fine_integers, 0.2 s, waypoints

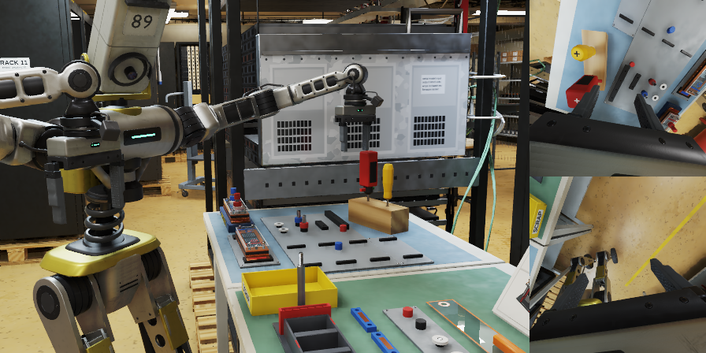R 272 -297 230, 0 0 -100, 0 -100 0, 110. L 404 563 242, 0 -2 -100, -60 -80 1, 62. Base. Camera 956 -863 424, -51 84 -17, 86 51 -2
27230,-29696,22984,-31414,28,-15,11000,40350,56311,24197,29667,-9858,141,6221,0,0,0

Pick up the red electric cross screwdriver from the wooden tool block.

27244,-29698,23032,-31417,27,-8,11000,41425,61292,24553,30230,-8553,41,6221,-1,2,2
